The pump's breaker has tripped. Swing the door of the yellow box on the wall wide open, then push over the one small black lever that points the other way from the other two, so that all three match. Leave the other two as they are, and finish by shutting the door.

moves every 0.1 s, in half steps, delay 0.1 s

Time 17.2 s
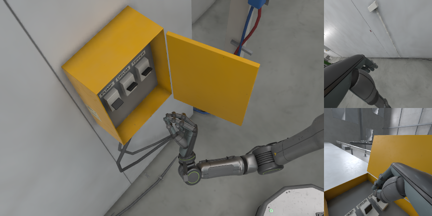C564 R480783377430447549571456555000t518549648i528560649m507560649r488549572l474548565e575845354 L493784160500600500600500507114t518513647i525376648m505376649r485375645l467377622e581784143

R438486508450482487500
R446484511450484487500
R451484513450484487500
R457482513451484488500
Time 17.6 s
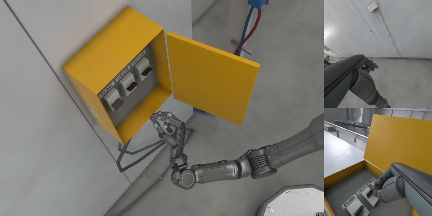C564 R469782378423466554563469571000t518549648i528560649m507560649r488549572l474548565e568839350 L493784160500600500600500507114t518513647i525376648m505376649r485375645l467377622e581784143

R460484512451482488500
R464482511451482488500
R466484512451482488500
R469484510451482489500
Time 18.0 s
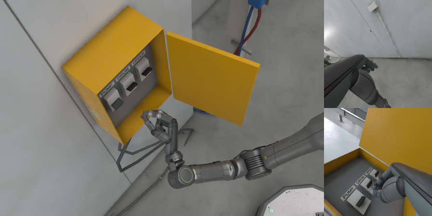C564 R462780379416486553554486583000t518549648i528560649m507560649r488549572l474548565e562834349 L493784160500600500600500507114t518513647i525376648m505376649r485375645l467377622e581784143

R471486509451484489500
R474486508450484491500
R475488506450486491500
R477488507450488491500
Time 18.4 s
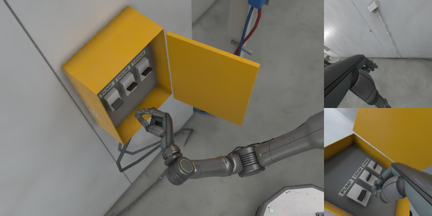C564 R457779380411504546546507588000t518549648i528560649m507560649r488549572l474548565e554828352 L493784160500600500600500507114t518513647i525376648m505376649r485375645l467377622e581784143

R479490505452490492500
R485490506455492491500
R490492505461494491500
R494492504468496493500
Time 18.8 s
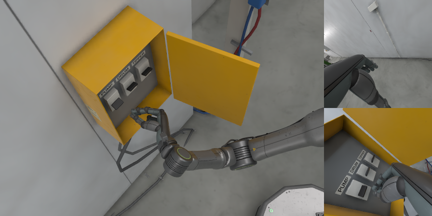C564 R453779380409518538542528586000t518549648i528560649m507560649r488549572l474548565e547820356 L493784160500600500600500507114t518513647i525376648m505376649r485375645l467377622e581784143

R499494504477498494500
hold
hold
hold
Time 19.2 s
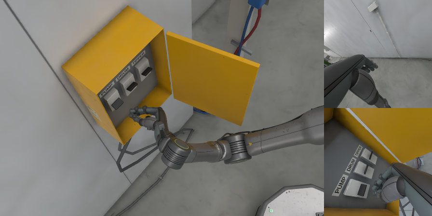C564 R452778380410526534542537583000t518549648i528560649m507560649r488549572l474548565e544816359 L493783160500600500600500507114t518513647i525376648m505376649r485375645l467377622e581784143

hold
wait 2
R501500504
hold
R502500505
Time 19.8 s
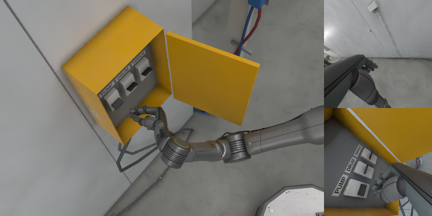C564 R452778381410526534542537583000t518549648i528560649m507560649r488549572l474548565e544816359 L493784160500600500600500507114t518513647i525376648m505376649r485375645l467377622e581784143

hold
hold
hold
R483504511
R464510517
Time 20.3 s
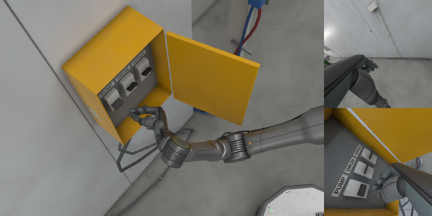C564 R452778381410526534542537583000t518549648i528560649m507560649r488549572l474548565e544816359 L493783160500600500600500507114t518513647i525376648m505376649r485375645l467377622e581784143

R445514525
R440516526
R450514523
R462508519
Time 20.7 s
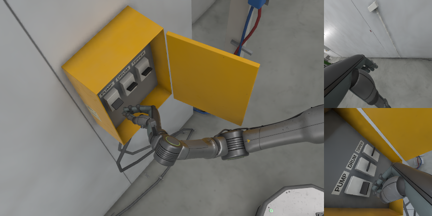C564 R444781384410526535542537583000t518549648i528560649m507560649r488549572l474548565e541812362 L493784160500600500600500507114t518513647i525376648m505376649r485375645l467377622e581784143

R479494512
R489480507
R499470504
R501464503
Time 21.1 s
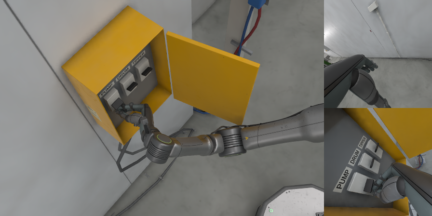C564 R440780386410526534542537583000t518549648i528560649m507560649r488549572l474548565e539809363 L493784160500600500600500507114t518513647i525376648m505376649r485375645l467377622e582784143

R501460503
R501454503
R501454504
Rt501508497i500494498m500496498r500500501
